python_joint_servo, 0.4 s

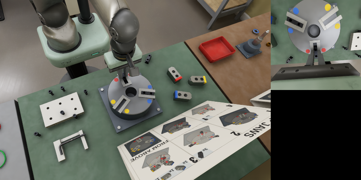R joints -22 6 -1 119 1 54 22, 409 146 103, 0 1 -100, -1 -100 -1, 11. Torso joints 430. Base. Camera 692 3 618, -36 27 -89, 45 89 9
arm.servo_j([-0.387, 0.110, -0.016, 2.077, 0.010, 0.948, 0.376])
arm.gripper.move(0.011)
torso.move(0.430)
base.move(0.000, 0.000, 0.000)

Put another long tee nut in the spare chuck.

arm.servo_j([-0.381, 0.132, -0.019, 2.050, 0.010, 0.953, 0.367])
arm.gripper.move(0.000)
